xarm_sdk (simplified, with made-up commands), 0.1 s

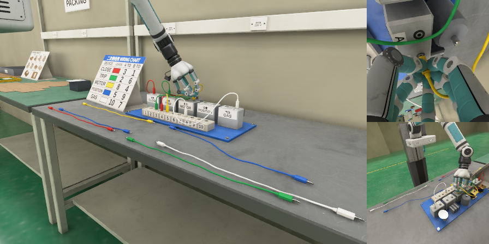R 783 -97 120, 27 -47 -84, 42 -73 54, 5, tips 0 -15 140, 10 -3 146, 6 6 145, -5 7 144, -11 -1 147. Camera -80 -672 302, 77 57 -29, 59 -80 2
arm.set_servo_cartesian([783.1, -97.2, 120.2, 147.3, 0.1, 30.2])
arm.set_gripper_position(29)
arm.move_thumb(0.0, -15.0, 140.3)
arm.move_index(10.2, -3.4, 145.7)
arm.move_middle(5.5, 6.0, 145.2)
arm.move_ring(-4.6, 7.5, 144.3)
arm.move_little(-10.9, -0.8, 146.7)

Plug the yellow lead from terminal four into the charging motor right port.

arm.set_servo_cartesian([779.9, -96.4, 105.5, 147.4, 0.5, 30.1])
arm.set_gripper_position(93)
arm.move_thumb(0.0, -4.3, 134.1)
arm.move_index(-21.6, 6.4, 119.0)
arm.move_middle(-13.8, -19.2, 118.5)
arm.move_ring(13.5, -18.0, 118.9)
arm.move_little(23.6, 7.9, 117.7)
